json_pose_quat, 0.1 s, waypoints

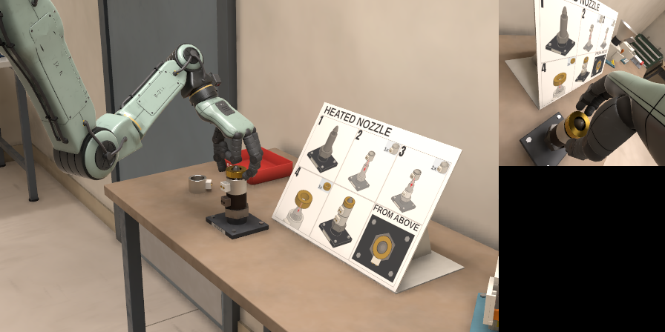R 583 -31 994, 0 0 -100, 13 -99 0, 55, tips 20 19 149, 31 93 150, 8 93 150, -13 48 80. Camera -535 -1095 1561, 69 63 -34, 67 -74 -1
{"arm": {"position": [0.583, -0.031, 0.994], "rotation": [0.000, -0.998, -0.063, -0.002], "gripper": 0.055, "thumb": [0.020, 0.019, 0.149], "index": [0.031, 0.093, 0.150], "middle": [0.008, 0.093, 0.150], "ring": [-0.013, 0.048, 0.080]}}

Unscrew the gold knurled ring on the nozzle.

{"arm": {"position": [0.583, -0.030, 0.994], "rotation": [0.000, -0.996, -0.084, -0.001], "gripper": 0.034, "thumb": [0.020, 0.029, 0.149], "index": [0.031, 0.083, 0.150], "middle": [0.008, 0.083, 0.150]}}
